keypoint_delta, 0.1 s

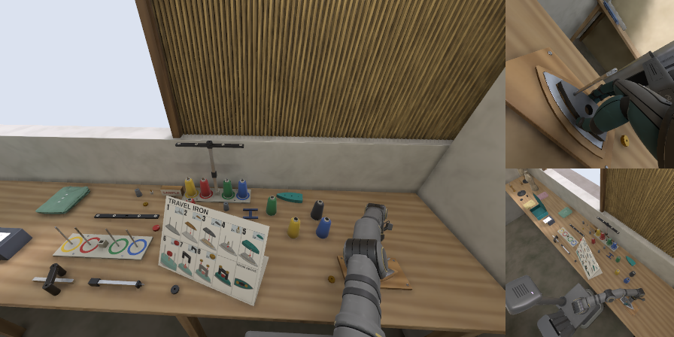R 469 756 383, -5 100 0, -7 0 -100, 42, tips 13 25 104, 18 79 106, 3 80 106. Base. Camera 1574, 0 59 81, 100 0 0

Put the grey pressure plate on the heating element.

R500500500500500504500500495t500498499i499503500m500502500 B500500500
